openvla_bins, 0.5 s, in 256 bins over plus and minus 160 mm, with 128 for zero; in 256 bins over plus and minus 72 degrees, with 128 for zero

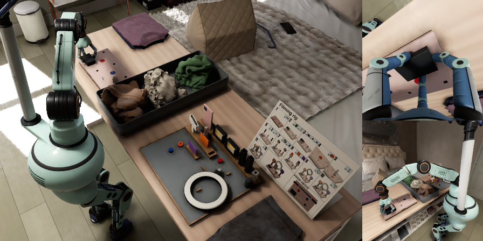R -566 -383 2029, 2 68 73, 41 -67 62, 53, tips 0 -37 146, 27 15 145, -32 18 146. Base. Camera 2098, -1 -67 -74

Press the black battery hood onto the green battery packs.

128 130 130 128 128 128 68 128 128 128 128 128 128 127 128 129 128 128 128
